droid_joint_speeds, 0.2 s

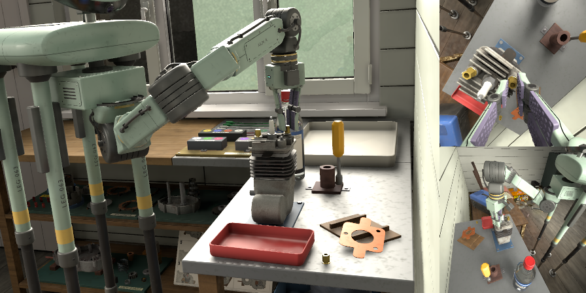R joints 21 113 -66 104 119 -105 122, 563 256 235, 0 0 -100, 50 87 0, 15. Torso joints 615. Base. Camera 1313 -813 536, -65 71 -26, 75 66 -8

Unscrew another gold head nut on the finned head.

[-0.14, -0.24, 0.18, -0.03, -0.18, -0.25, -1.89, 0.93, -0.006, 0.000, 0.000, 0.00]
